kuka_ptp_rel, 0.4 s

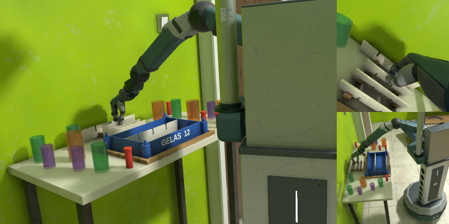R joints -74 58 69 12 5, 251 717 59, -3 8 -100, 35 94 7, 0, tips 15 40 125, 22 54 126, 4 55 125. Torso joints 612. Base. Camera -997 -59 411, 89 39 -22, 39 -92 -8

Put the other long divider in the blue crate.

PTP_REL {A1 -0.03, A2 0.80, A3 -0.27, A4 -0.52, A5 0.02}
